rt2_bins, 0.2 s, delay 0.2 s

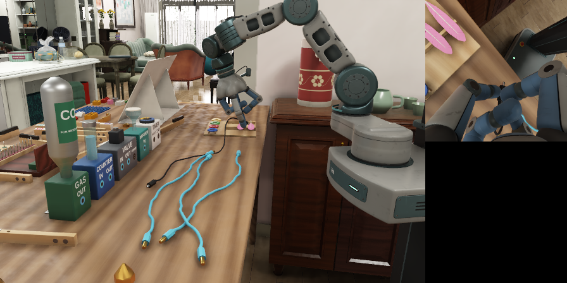R 335 -369 87, -35 2 -94, 21 98 -6, 6, tips 0 -2 153, 21 0 125, 0 23 163, 23 0 99. Base. Camera 616 820 380, -14 -95 -29, -99 15 0

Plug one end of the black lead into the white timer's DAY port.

0 134 127 132 131 122 100 255 128 128 128 128 128 128 128 128 128 128 128 128 128 128 128
